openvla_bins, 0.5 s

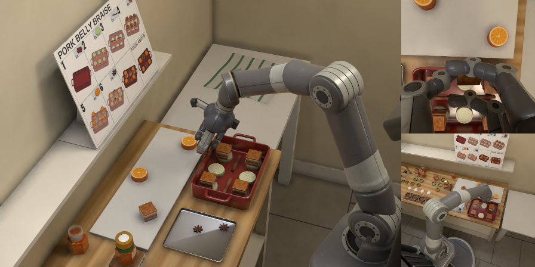R 17 29 1898, -31 62 72, 37 -62 69, 39, tips 0 -31 175, 30 -21 141, 0 32 181, -30 -21 141. Base. Camera 1376, -1 -76 -65

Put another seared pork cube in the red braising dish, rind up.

155 143 123 127 125 125 42 128 128 128 128 128 128 128 128 128 128 128 128 128 128 128
